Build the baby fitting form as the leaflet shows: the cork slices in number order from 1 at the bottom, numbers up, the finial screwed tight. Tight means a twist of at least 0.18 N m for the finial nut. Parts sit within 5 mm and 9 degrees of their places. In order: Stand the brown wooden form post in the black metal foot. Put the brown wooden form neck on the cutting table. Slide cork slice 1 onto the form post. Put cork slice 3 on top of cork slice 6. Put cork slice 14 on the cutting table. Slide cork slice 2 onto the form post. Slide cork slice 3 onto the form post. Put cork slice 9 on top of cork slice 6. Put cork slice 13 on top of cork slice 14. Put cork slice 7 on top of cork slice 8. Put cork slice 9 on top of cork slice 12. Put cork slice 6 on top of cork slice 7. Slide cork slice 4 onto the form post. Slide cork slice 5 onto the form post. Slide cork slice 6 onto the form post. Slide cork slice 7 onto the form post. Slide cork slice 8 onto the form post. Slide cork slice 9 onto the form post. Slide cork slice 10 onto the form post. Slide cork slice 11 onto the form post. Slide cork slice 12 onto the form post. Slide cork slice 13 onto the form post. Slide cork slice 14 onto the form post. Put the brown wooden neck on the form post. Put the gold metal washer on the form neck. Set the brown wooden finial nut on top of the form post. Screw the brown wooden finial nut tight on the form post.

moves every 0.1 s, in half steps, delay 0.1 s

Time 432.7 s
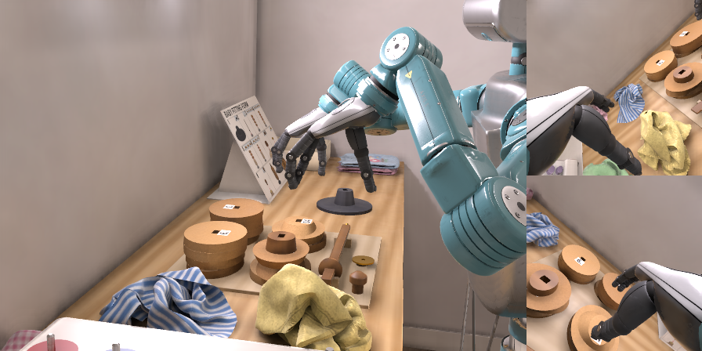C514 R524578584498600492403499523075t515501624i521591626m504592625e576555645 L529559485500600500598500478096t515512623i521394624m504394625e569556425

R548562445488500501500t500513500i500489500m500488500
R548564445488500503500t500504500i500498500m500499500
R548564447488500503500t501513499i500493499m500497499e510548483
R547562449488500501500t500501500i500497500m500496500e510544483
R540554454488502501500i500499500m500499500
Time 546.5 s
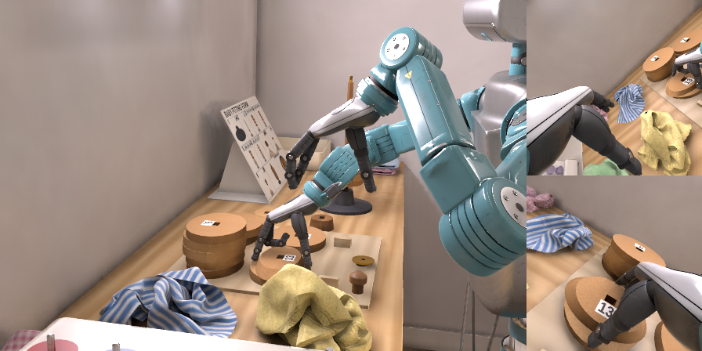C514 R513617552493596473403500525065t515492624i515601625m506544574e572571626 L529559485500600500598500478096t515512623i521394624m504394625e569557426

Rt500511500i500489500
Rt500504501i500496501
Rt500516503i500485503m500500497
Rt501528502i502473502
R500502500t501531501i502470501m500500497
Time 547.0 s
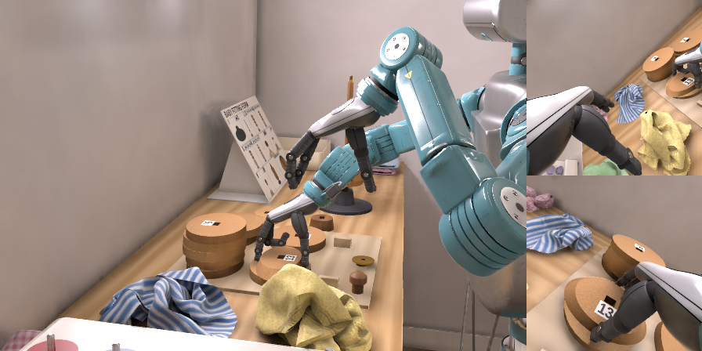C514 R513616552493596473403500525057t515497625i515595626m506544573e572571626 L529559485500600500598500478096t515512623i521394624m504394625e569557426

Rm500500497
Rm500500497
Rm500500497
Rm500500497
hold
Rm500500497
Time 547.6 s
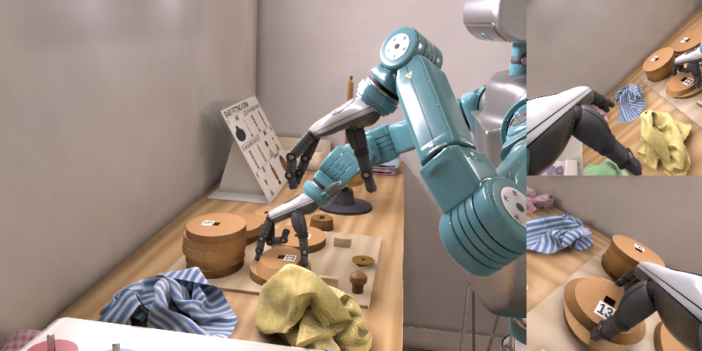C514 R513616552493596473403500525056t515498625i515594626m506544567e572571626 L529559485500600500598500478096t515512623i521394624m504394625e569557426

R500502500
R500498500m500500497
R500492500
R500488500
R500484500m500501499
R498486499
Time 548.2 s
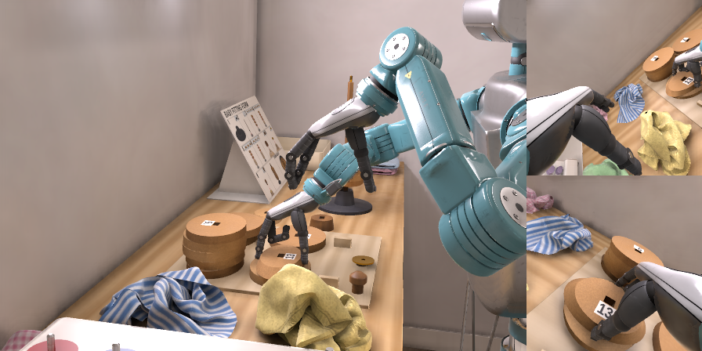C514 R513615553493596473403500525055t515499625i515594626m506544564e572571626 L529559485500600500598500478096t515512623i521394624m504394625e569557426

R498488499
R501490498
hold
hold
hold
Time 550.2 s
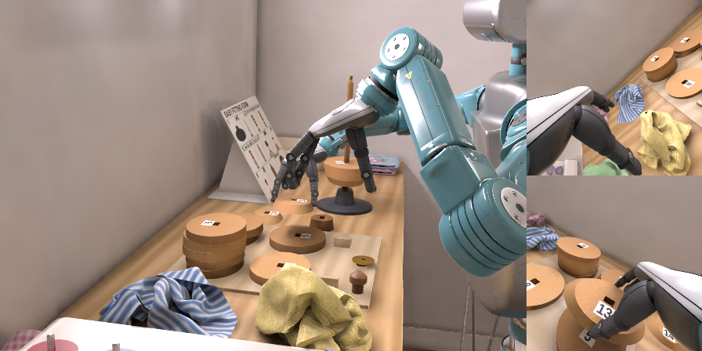C514 R521599604490592462401494512054t516500626i515594627m506545563e605559669 L529559485500600500597500478096t515512623i521394624m504394625e569557426

R483520606503504499500
R476526603506506496500
R469528600507508494500
R462534595510510493500
R457538588511512494500
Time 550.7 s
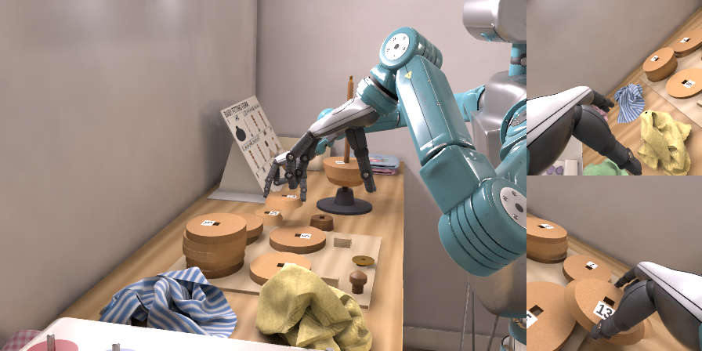C514 R516605633491593465401496515054t516500626i515593627m506545563e612556673 L529559485500600500598500478096t515512623i521394624m504394625e569557426

R456536575511512494500
R463530558510510493500
R479516532506506496500
R493506510503504499500
hold
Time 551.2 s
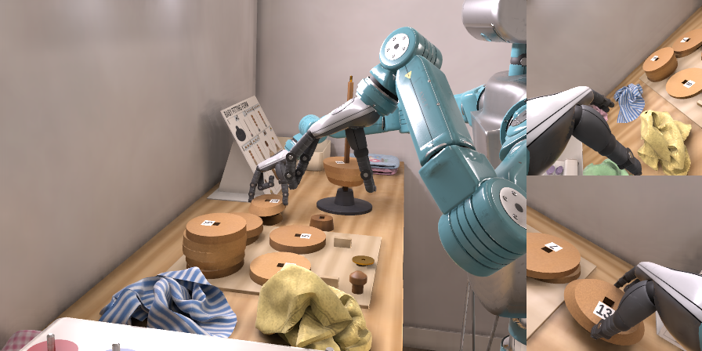C514 R507613651494596473403500523054t516500626i515593627m506545563e605558670 L529559485500600500598500478096t515512623i521394624m504394625e569557426

hold
hold
hold
R500514500
R500526500501498503500
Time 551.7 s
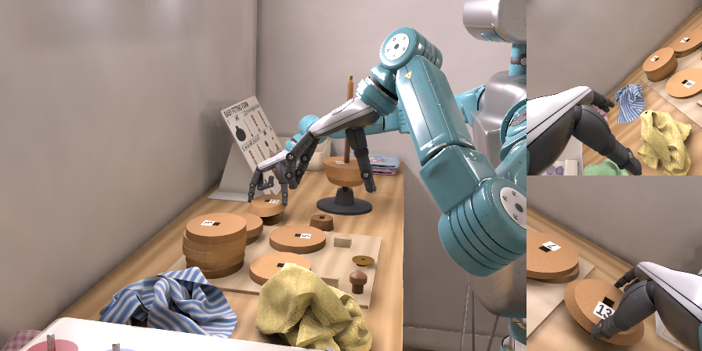C514 R507613651493596473403500524053t516500626i515593627m506545563e605558670 L529559485500600500598500478096t515512623i521394624m504394625e569557426

R500520500t500527500
R500506500
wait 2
R500502500t500514501i501486501
Rt501500500i500499500
Rt500499500i500501500
Rt500499500i500501500
R500500500t500498500i500502500
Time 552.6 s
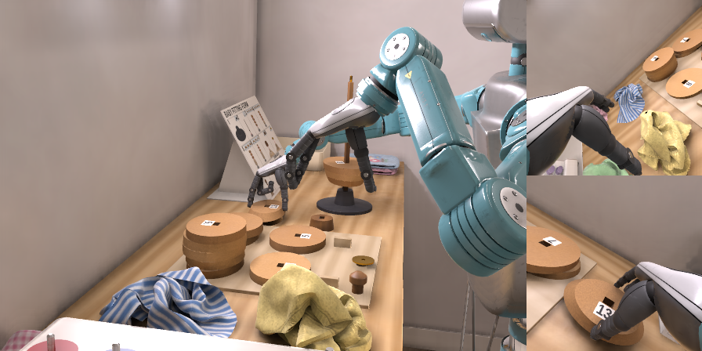C514 R507617651492596474403499523057t516498625i515595626m506545563e605560669 L529559485500600500598500478096t515512623i521394624m504394625e569557426

R500498500t500498500i500502500
Rt500493498i500507498m500499504
Rt500493498i500507498m500498507
Rt500493498i500506498m500498508
Ri500506498m500500506
Rm500501505
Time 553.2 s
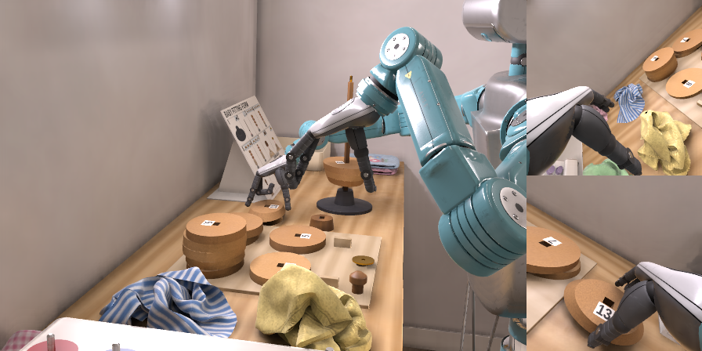C514 R507617651492596474403499523067t515490624i515601625m506543570e605560669 L529559485500600500598500478096t515512623i521394624m504394625e569557426

Rt500499500
Rt500499500
Ri500504499
hold
R500498500
R500476491e498484504
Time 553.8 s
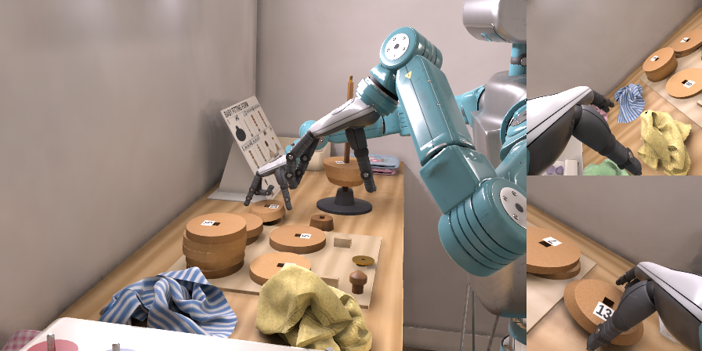C514 R507617651492596474403499523071t515488623i515605624m506544574e605560669 L529559485500600500598500478096t515512623i521394624m504394625e569557426

R499446478502502501500
R496448444506508501500
R491470411510514502500
R482486393510518502500
R471490393510518502500
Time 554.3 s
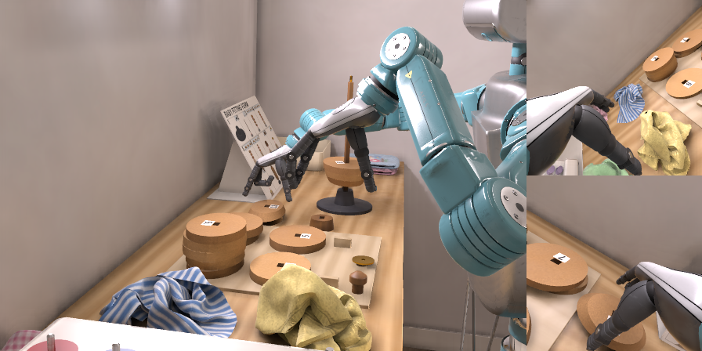C514 R506608640490597478404497529072t515488623i515606624m506544574e602557669 L529559485500600500598500478096t515512623i521394624m504394625e569557426

R458498398508520501500e422512439
R445508406505520498500e415510425
R440516428502518496500e425510423
R443518451499514497500e441508430
R463514475499508497500
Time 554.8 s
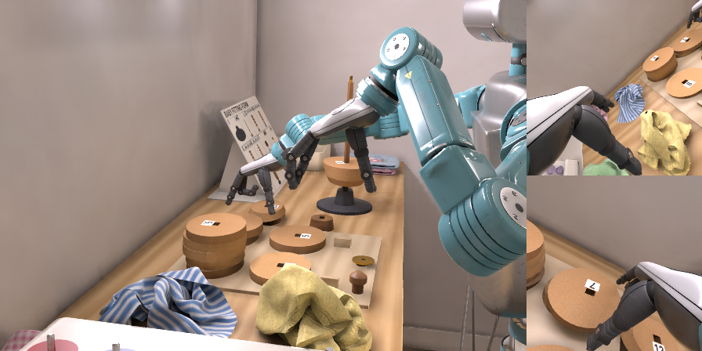C514 R494608615488598486411495545072t515488623i515606624m506544574e583560652 L529559485500600500598500478096t515512623i521394624m504394625e569557426

hold
hold
hold
R500500500
Rt500498499i501503499m500500503
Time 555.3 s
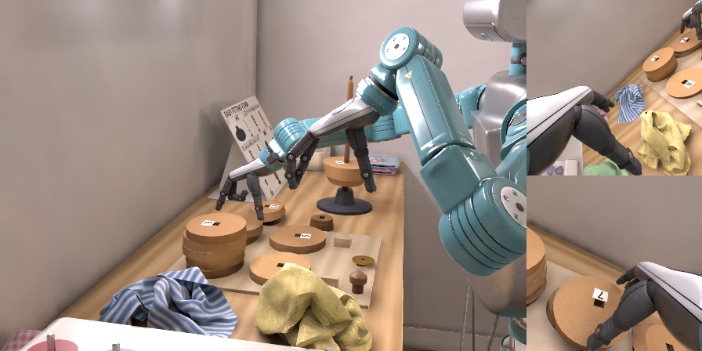C514 R489610612488598486412497548072t515488623i515606624m506544574e579561646 L529559485500600500598500478096t515512623i521394624m504394625e569557426

Rt500491496i502511495m499508520
Rt500483491i504516491m497538539
Rt500480487i505519486m496569535
Rt499484487i504513490m497576515
Rt498491491i503510491m502550499
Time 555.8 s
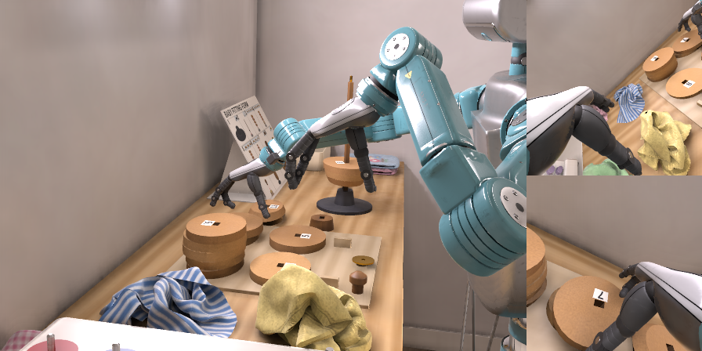C514 R489610612488598486412497548096t516470613i519623613m502590616e579561646 L529559485500600500598500478096t515512623i521394624m504394625e569557426

Rt500496495m502522495
Rm502510495
R500502500t501501501i500497503m501502501
R500516500t500504505i500494505m500497504
R498534499m500496504
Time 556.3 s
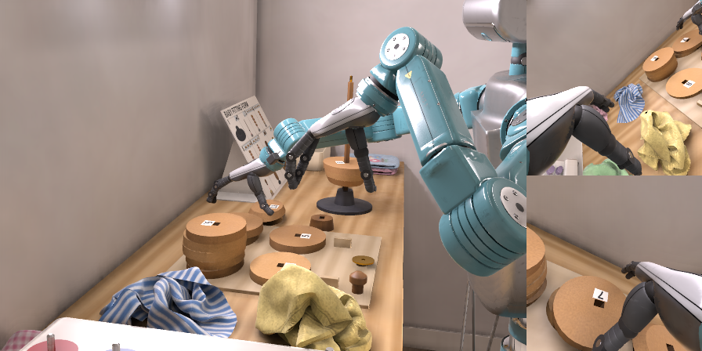C514 R489610612488598486412496548096t515464607i521629609m504628611e579561646 L529559485500600500598500478096t515512623i521394624m504394625e569557426

R498542499t500505505i500495504m500496503
R498536499i500499500m500499500
R502522501t500505502i500496502m500497501
Rt500502501i500499501m500499501
Ri500497502m500499501
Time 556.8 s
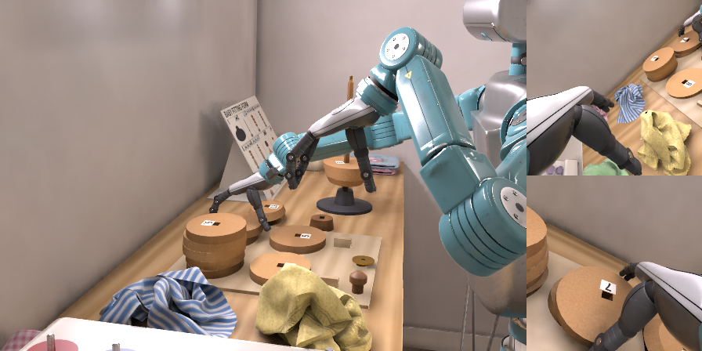C514 R489618612488598486412497548096t515471613i521622613m504622614e579565645 L529559485500600500598500478096t515512623i521394624m504394625e569557426

Rt500502501m500499501
Rt500503502i500496502m500497501
Rt500499499i500501500m500499501
Rt500504502i500496503m500494504
Rt500509506i500491507m500490508
Rt500509506i500489508m500489508
Rt500502502i500498501m500492505
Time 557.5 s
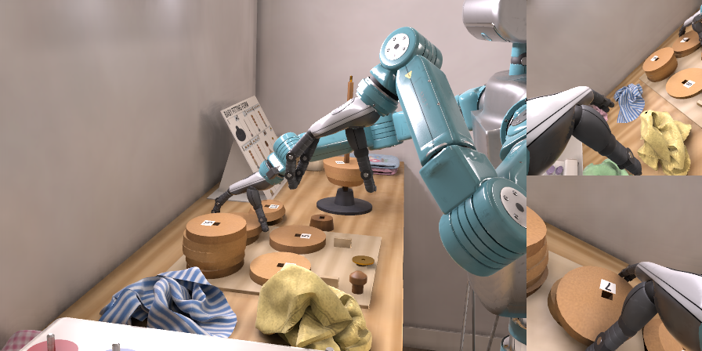C514 R489618612488598486412496548096t515476617i521617618m504615621e579565645 L529559485500600500598500478096t515512623i521394624m504394625e569557426

R500504500500500500500t500502500i499495501m500500498
Rt500509502i499492501m500499497
Rt500516505i499489503m500498498
Rt500514505m500496500
Rt500517505i500485506m500491503
hold
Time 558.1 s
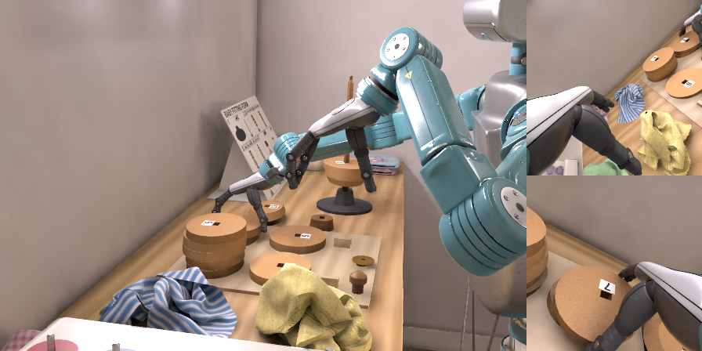C514 R489618612488598486412496548096t515478618i521615618m504614620e579565645 L529559485500600500598500478096t515512623i521394624m504394625e569557426

hold
R500500500
R500496500
R500488500
R501478498
R512458492499500502500
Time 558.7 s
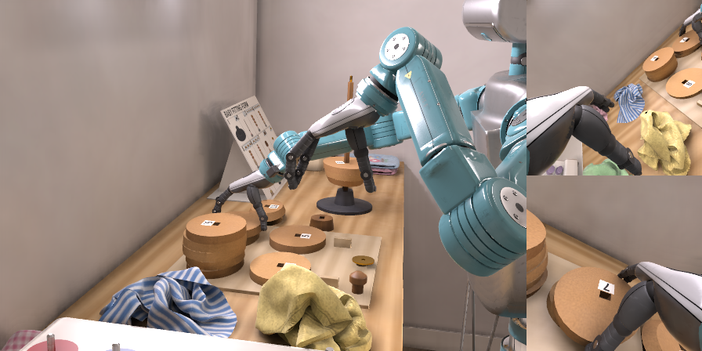C514 R489617612488598486412496548096t516479618i522614619m504613621e579564645 L529559485500600500598500478096t515512623i521394624m504394625e569557426

R529442484496498505500
R557450470491496509500e531488544
R581472455488494512500e542502547
R590484439488494512500e539514535
R586484429489494510500e525518518
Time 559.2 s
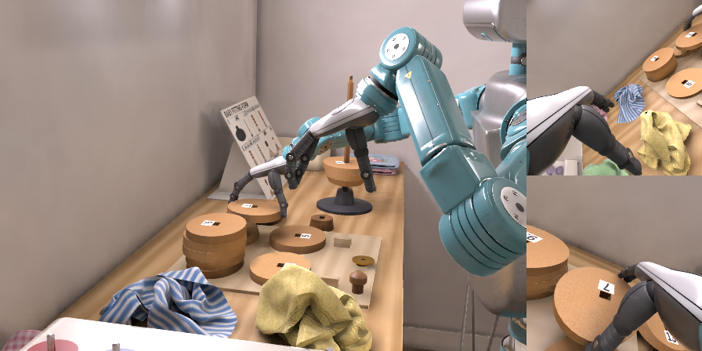C514 R502606604481596479411492546096t516479618i522614619m504613621e585562653 L529559485500600500597500478096t515512623i521394624m504394625e569557426

R573484419493496506500e501516494
R558486408497500503500e477514468
R539486397499502497500e452512440
R522486392503506493500e435508414
R501488389509508489500e427498389
